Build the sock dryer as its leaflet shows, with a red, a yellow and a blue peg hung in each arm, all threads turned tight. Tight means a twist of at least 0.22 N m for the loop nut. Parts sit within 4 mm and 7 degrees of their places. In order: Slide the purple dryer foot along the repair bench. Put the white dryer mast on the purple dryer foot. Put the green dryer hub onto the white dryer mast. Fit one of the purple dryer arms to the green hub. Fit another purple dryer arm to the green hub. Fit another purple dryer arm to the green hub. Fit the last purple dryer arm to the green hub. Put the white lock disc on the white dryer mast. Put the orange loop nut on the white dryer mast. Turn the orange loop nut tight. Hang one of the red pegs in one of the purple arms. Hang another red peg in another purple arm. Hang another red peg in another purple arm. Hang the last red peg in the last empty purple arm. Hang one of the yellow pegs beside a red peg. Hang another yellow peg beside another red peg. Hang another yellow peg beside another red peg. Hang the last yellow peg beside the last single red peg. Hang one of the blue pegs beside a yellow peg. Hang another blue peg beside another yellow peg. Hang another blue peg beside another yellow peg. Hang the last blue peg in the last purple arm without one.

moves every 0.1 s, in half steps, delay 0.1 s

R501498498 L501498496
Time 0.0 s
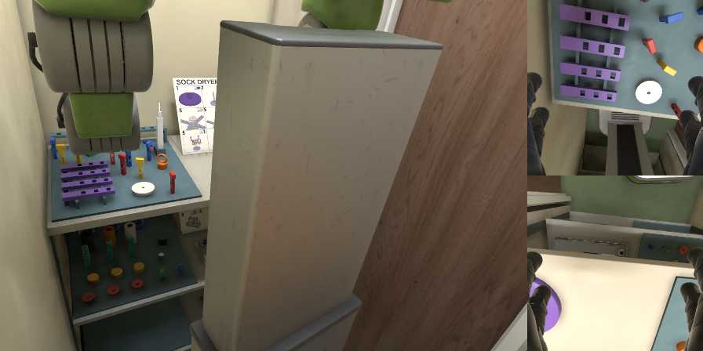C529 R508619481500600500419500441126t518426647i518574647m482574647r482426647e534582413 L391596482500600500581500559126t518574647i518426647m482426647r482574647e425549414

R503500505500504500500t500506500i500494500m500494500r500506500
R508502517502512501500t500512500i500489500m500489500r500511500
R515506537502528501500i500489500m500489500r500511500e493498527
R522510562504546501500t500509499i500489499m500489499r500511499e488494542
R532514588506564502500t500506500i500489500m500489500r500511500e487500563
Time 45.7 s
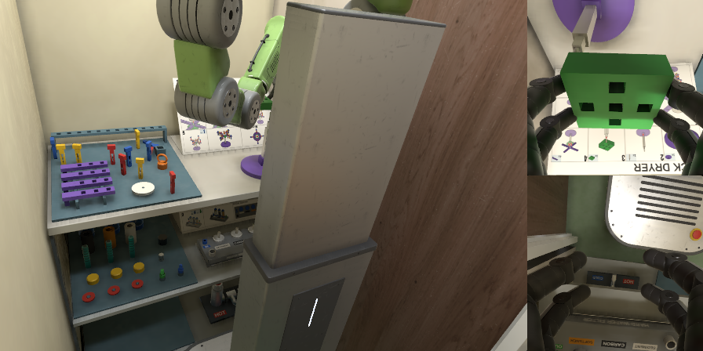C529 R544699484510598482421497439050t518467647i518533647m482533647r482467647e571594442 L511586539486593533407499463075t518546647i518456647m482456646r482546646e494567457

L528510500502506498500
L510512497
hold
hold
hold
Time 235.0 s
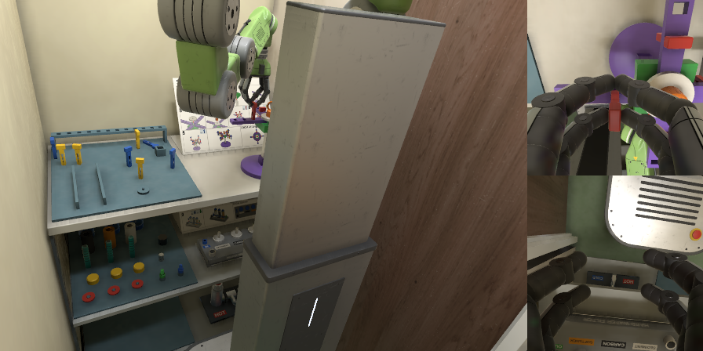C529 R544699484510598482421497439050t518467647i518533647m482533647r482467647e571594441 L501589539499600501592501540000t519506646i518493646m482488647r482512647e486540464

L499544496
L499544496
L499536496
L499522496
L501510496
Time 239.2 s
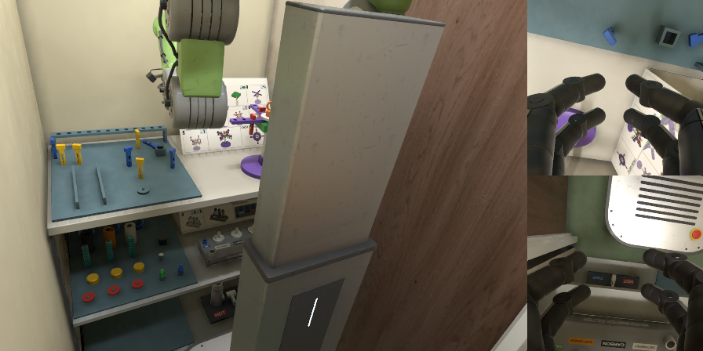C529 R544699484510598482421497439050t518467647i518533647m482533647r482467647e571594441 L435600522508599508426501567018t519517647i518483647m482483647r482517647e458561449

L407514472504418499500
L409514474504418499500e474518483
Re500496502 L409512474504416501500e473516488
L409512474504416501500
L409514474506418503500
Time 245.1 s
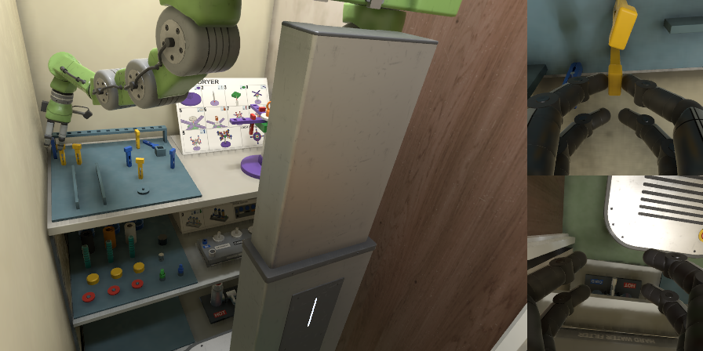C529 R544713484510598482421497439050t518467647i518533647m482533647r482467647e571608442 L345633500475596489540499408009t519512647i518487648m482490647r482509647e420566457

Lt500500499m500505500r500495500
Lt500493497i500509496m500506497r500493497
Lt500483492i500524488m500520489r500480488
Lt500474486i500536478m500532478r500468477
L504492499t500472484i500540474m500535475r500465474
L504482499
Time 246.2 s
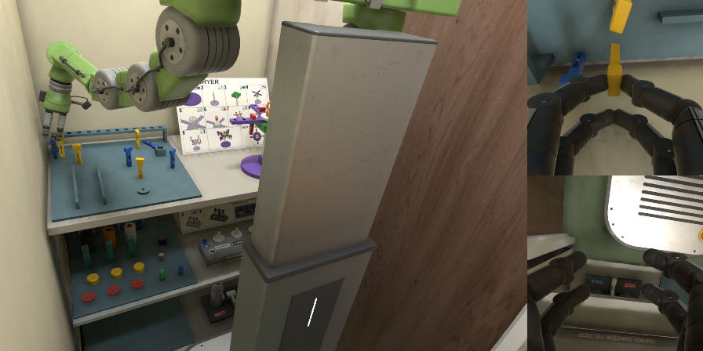C529 R544713484510598482421497439050t518467647i518533647m482533647r482467647e571608442 L346620500475596489539500408005t519510646i518488646m482494645r482504645e420564457

L545406508500512500500
L573418513498520500500
L600434521498528500500
L622452526498534498500
L632466527498536498500
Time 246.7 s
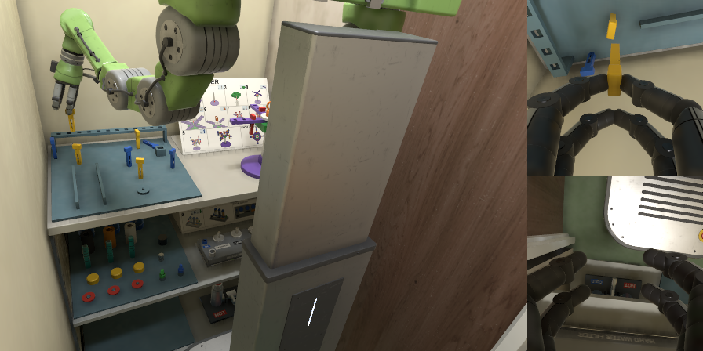C529 R544713484510598482421497439050t518467647i518533647m482533647r482467647e571608442 L362599504472596494523501403005t519510646i518488646m482494645r482504645e432567455

L636474528498538498500
L635478530498538498500
Re498500502 L635478530498540498500e571494485
Re498500502 L635478530498540498500e569482481
Re500500502 L636478528498538498500e567474478
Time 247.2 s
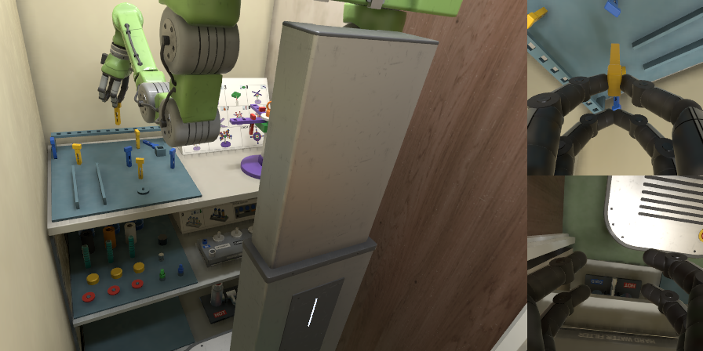C529 R544713484510598482421497439050t518467647i518533647m482533647r482467647e571608442 L397592512472596504488501401005t519510646i518488646m482494645r482504645e452568450

L636478528498538498500e561478484
Re498498504 L636478528498540498500e554482487
L634478527498540498500
L634480527498540500500
R500498498 L633478529498540500500
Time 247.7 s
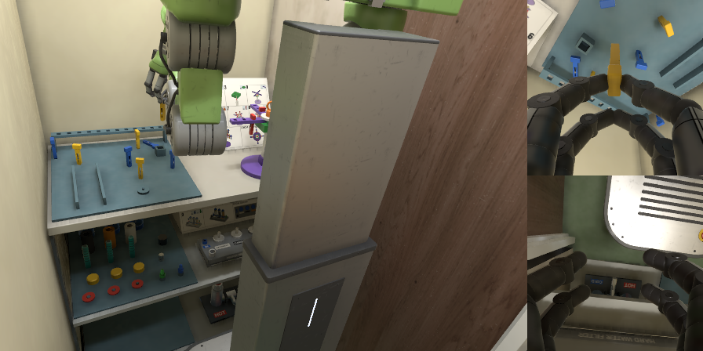C529 R544713484510598482421497439050t518467647i518533647m482533647r482467647e570607442 L432587519475596513455500411005t519510646i518488646m482494645r482504645e466564446

L634478527498538498500
L636478528500538498500
L634476527500540498500
L634478527500540498500
L628478527500538498500
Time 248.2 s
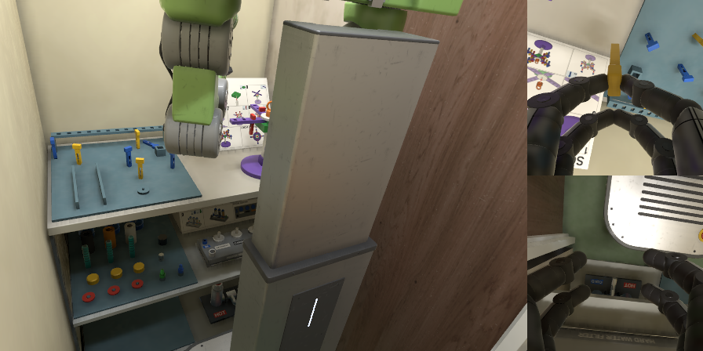C529 R544713484510598482421497439050t518467647i518533647m482533647r482467647e571607442 L467581527480596520427499432005t519510646i518488646m482494645r482504645e478560449

L620480524500536498500
L600484519500530498500
L575496514500522498500e526492515
L547506508500516498500e515500508
L522514503e506510503
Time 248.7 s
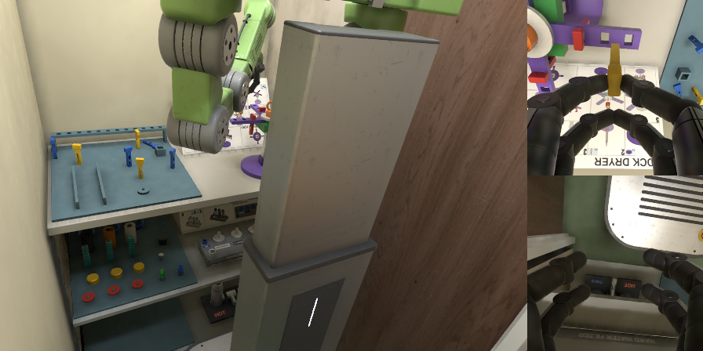C529 R544713484510598482421497439050t518467647i518533647m482533647r482467647e570607442 L493578533486596523411499454005t519510646i518488646m482494645r482504645e486557454

L504512499e500512500
Le500506498
hold
hold
hold
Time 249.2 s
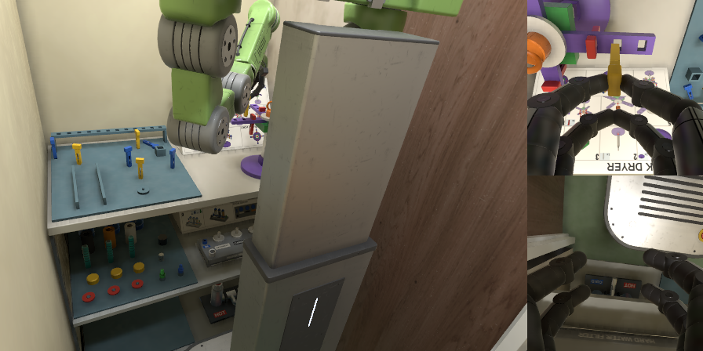C529 R544713484510598482421497439050t518467647i518533647m482533647r482467647e571607442 L495580533487596524411499455005t519510646i518488646m482494645r482504645e486558454

hold
hold
L497500496
hold
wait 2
L496506498500502500500
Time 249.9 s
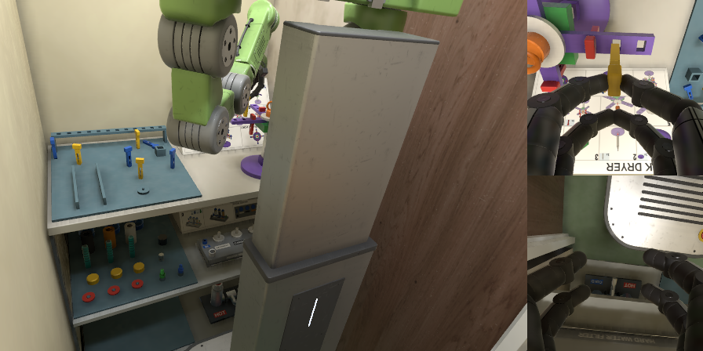C529 R544713484510598482421497439050t518467647i518533647m482533647r482467647e571608442 L494580533487596524411499455005t519510646i518488646m482494645r482504645e486558453

L494514497
L496516498498502500500
L498514498
L498516498
L498516498
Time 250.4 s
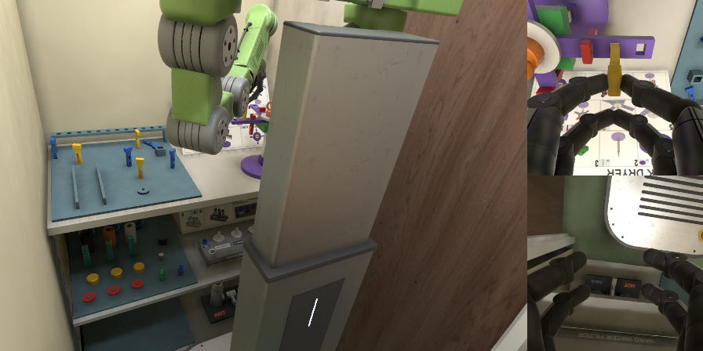C529 R544713484510598482421497439050t518467647i518533647m482533647r482467647e571608442 L494584533488596523410499456005t519510646i518488646m482494645r482504645e485561453

L500510498
hold
hold
L499498496
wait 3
L500514498
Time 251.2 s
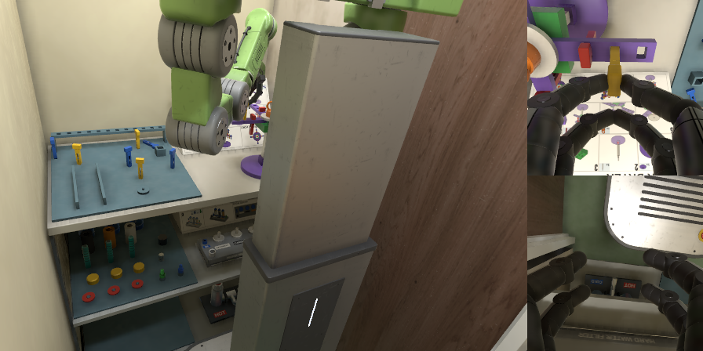C529 R544713484510598482421497439050t518467647i518533647m482533647r482467647e571608442 L494586533488596523410499457005t519510646i518488646m482494645r482504645e485562453

L500532498
L498546498
L499548496
L499538496
L501524496
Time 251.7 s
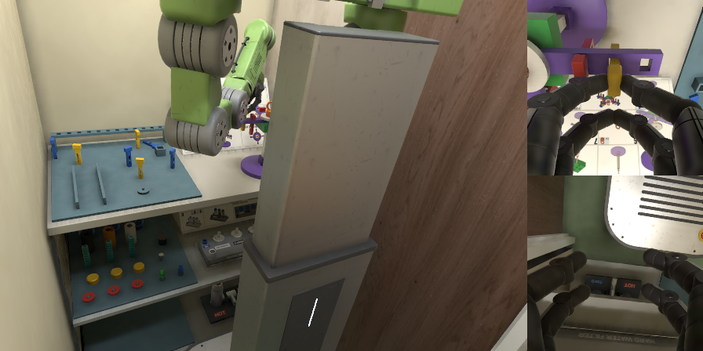C529 R544713484510598482421497439050t518467647i518533647m482533647r482467647e571608442 L494596533488596523410499457005t519510646i518488646m482494645r482504645e485570451

hold
L500502498
L498502498
hold
hold
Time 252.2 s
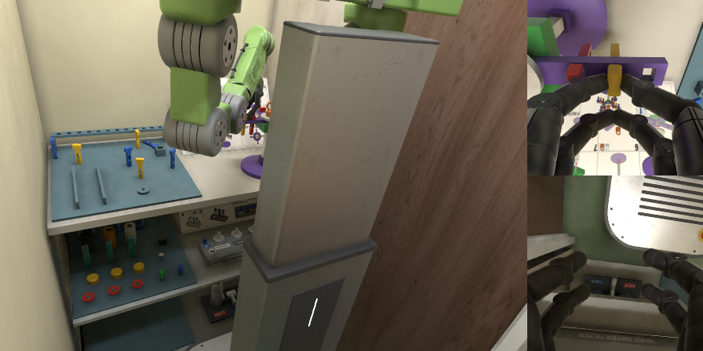C529 R544713484510598482421497439050t518467647i518533647m482533647r482467647e571608442 L493598533488596524410499457005t519510646i518489646m482494645r482504645e485571451

hold
Lt500482491i500527486m500524486r500476486
Lt500496498i500507497m500506497r500494497
Lt500501500i500499500m500499500r500501500
Lt500501500m500499500r500501500
Lt500501500i500498500m500499500r500501500
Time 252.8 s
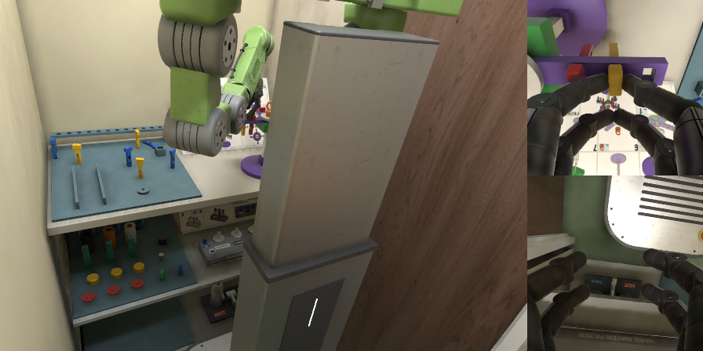C529 R544713484510598482421497439050t518467647i518533647m482533647r482467647e571608442 L493598533488596524410500457009t519512647i518487646m482492646r482506646e485571451

Lt500501499i500497500m500498499r500502499
Lt500504499i500494500m500494500r500507500
Lt500505499i500493500m500493500r500509500
Lt500504500i500492501m500494501r500508501
Lt500501501m500496501
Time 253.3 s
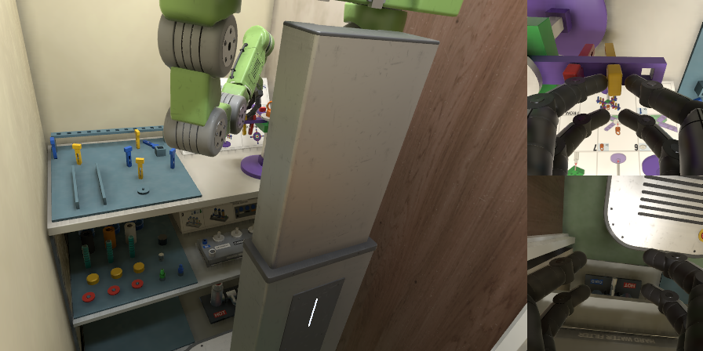C529 R544713484510598482421497439050t518467647i518533647m482533647r482467647e571608442 L493597533488596524410500457016t519517646i518485645m482487646r482513646e485571451

L502496498i500493502
L502480498i500493502
L502466498t500499500
L500466498i500501500r500501500
L501478496i500505499
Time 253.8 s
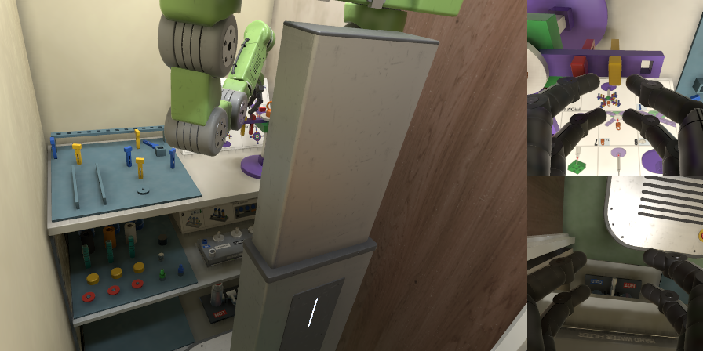C529 R544713484510598482421497439050t518467647i518533647m482533647r482467647e571608442 L494593533488596523410499457023t519517647i518478647m482484646r482516646e485567452

L499488496
hold
L498498498i500502500
Lm500499500
L496498498t500504500i500497500m500495500r500504500
L487492494t500510500i500491500m500490500r500510500
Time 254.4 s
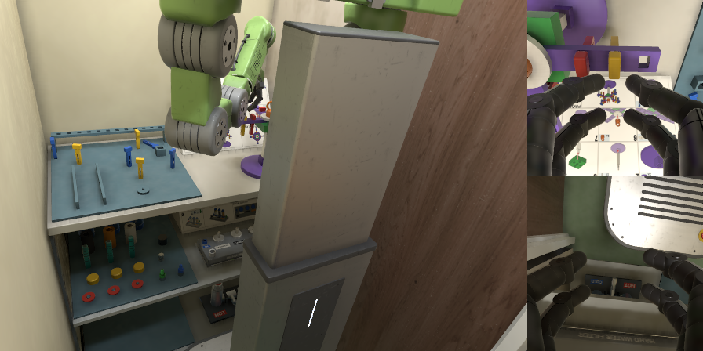C529 R544713484510598482421497439050t518467647i518533647m482533647r482467647e571608442 L494591533488596523410499457018t519517647i518483647m482484646r482516646e485567452

L469490492500502498500t500512500i500488500m500488500r500512500
L443498487500504498500
L418512481498506500500
L394522478498508500500
L378530476498510500500e453518472
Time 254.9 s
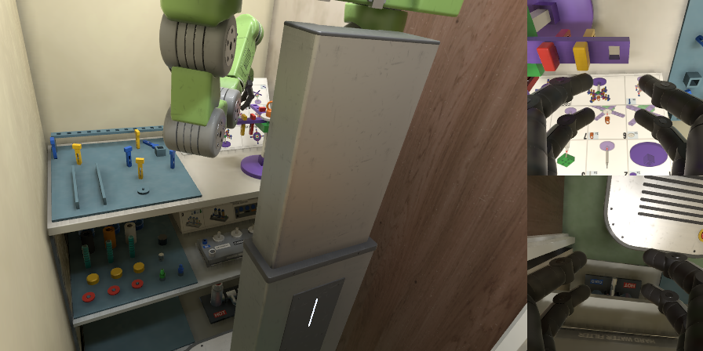C529 R544713484510598482421497439050t518467647i518533647m482533647r482467647e571608442 L480592531489597523408500460042t519529647i518471647m482472646r482528646e478569448

L372534473498510500500e453518474
L370532473498508500500e455514476
L370534473498508500500
L372532475498508500500
L374534476498510502500
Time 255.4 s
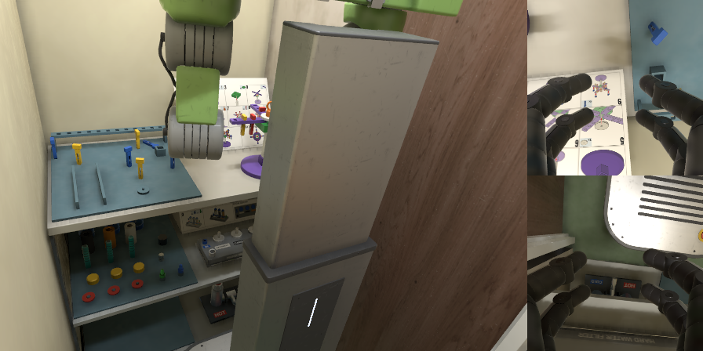C529 R544713484510598482421497439050t518467647i518533647m482533647r482467647e571607442 L446601525493597522405501468042t519529647i518471647m482471646r482529646e465573443

L372532475498510502500
L370532475498508502500
L372532475498508500500
L372532473498508500500
L372532473498508502500
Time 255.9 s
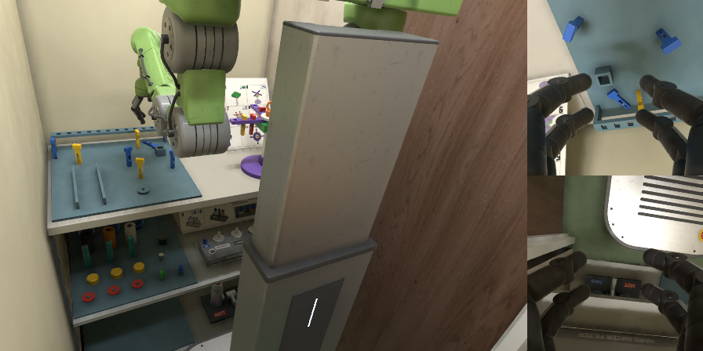C529 R544713484510598482421497439050t518467647i518533647m482533647r482467647e571607442 L412610519496598520403501476042t519529647i518471647m482471646r482529646e452573444

L372532475498510502500
L372532475498510502500
L372530475498508502500
L378530476500508502500e425468517
L392526480500508502500
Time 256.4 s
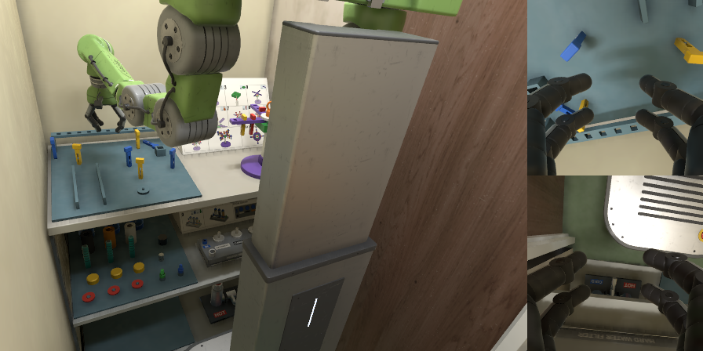C529 R544713484510598482421497439050t518467647i518533647m482533647r482467647e571607442 L378619513498598518401501484042t519529647i518471647m482471646r482529646e432568449

L411524484499506504500
L437524488499504504500
L463526493
L484522498
L498516500
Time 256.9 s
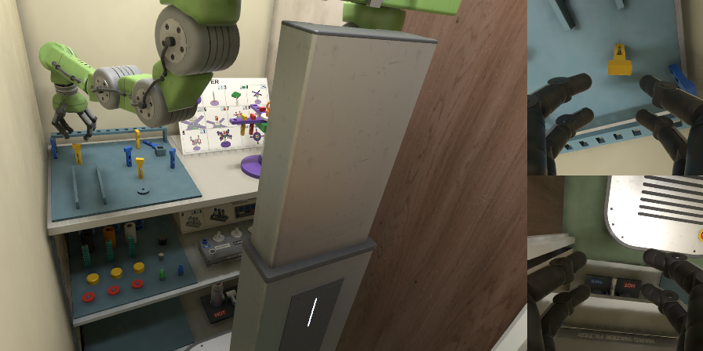C529 R543713484510598482421497439050t518467647i518533647m482533647r482467647e571607442 L360627509499599517401501489042t519529647i518471647m482471646r482529646e421563451

hold
hold
L504498501
hold
hold
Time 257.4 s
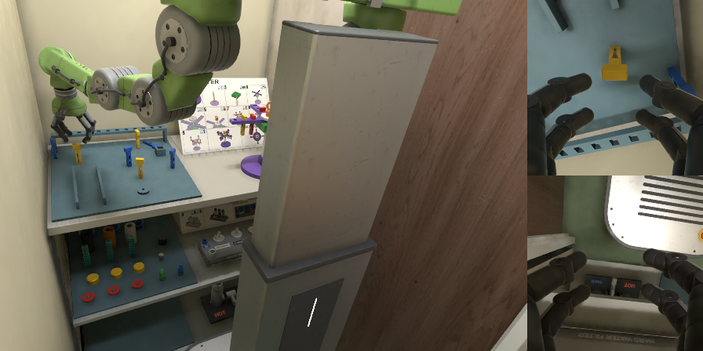C529 R544713484510598482421497439050t518467647i518533647m482533647r482467647e571607442 L360628510498598517401500489042t519529647i518471647m482471646r482529646e422564451

hold
L506496501
hold
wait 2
L500504500500498500500
L498510502
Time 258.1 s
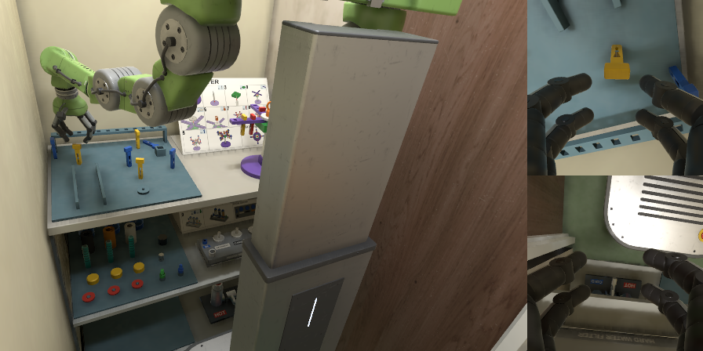C529 R544713484510598482421497439050t518467647i518533647m482533647r482467647e571607442 L360628510498598517401500489042t519529647i518471647m482471646r482529646e422564451

L500516500500498500500
L500518498
L502518498
L502514498
hold
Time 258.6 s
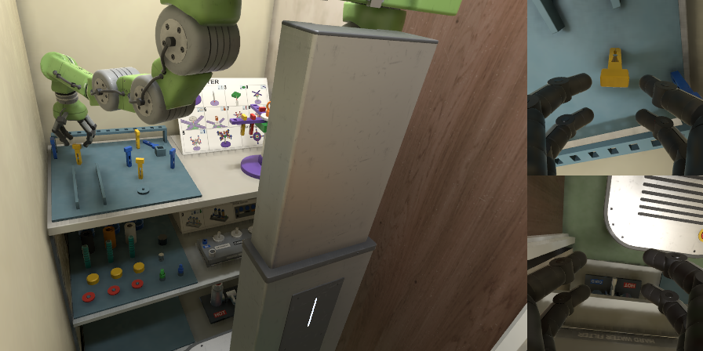C529 R543713484510598482421497439050t518467647i518533647m482533647r482467647e571607442 L359633510498598517401500487042t519529647i518471647m482471646r482529646e421565452

hold
hold
Lt500494500i500506500m500505500r500495500
Lt500488500i500511500m500511500r500489500
Lt500488500i500512500m500512500r500489500
Lt500487500i500512500m500512500r500489500
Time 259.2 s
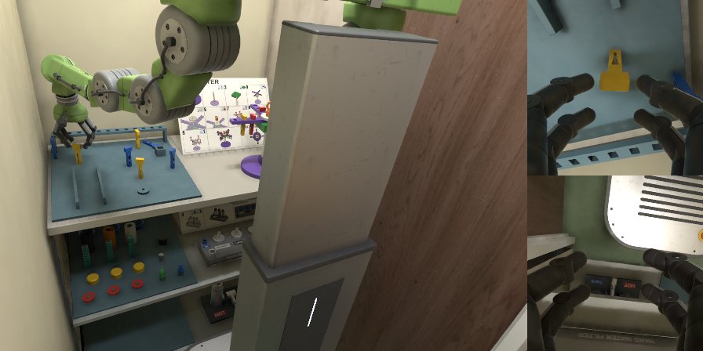C529 R544713484510598482421497439050t518467647i518533647m482533647r482467647e571607442 L359634510498598517401500487028t519521647i518477647m482477647r482523646e421565452

Lt500499500i500504500m500507500r500493500
Lt500490495i500516494m500512495r500488495
Lt500480489i500531484m500524486r500476487
Lt500471484i500539476m500532479r500468479
L502494500t500473486i500538478m500523485r500476485
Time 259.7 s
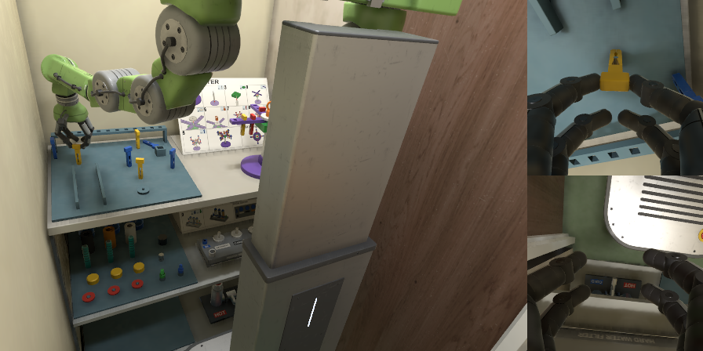C529 R544713484510598482421497439050t518467647i518533647m482533647r482467647e571607442 L359634510498598517401500487021t519517646i518481647m482494642r482507642e421565452

L504484501t500471485i500539477m500523486r500477486
L514474504500498500500r500477487
L529468508
L554464517500496500500
L579462528500496500500
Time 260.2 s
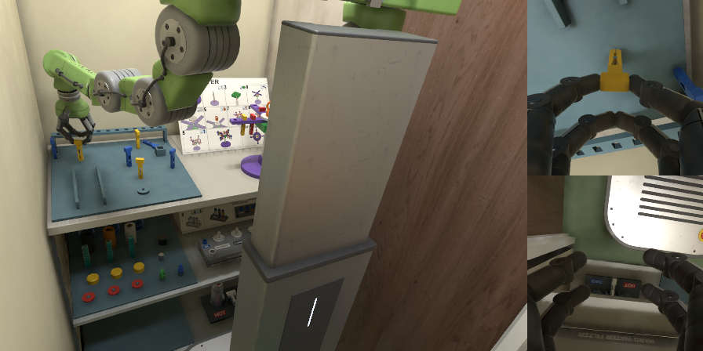C529 R543713484510598482421497439050t518467647i518533647m482533647r482467647e571607442 L363628512498598517401500486019t519517646i518482646m482495641r482505641e426566451

L600462539500494500500
L613458545500492500500
L623456548500492498500
Re500502502 L625454548498492498500e561496512
L625454546498492498500e556492515
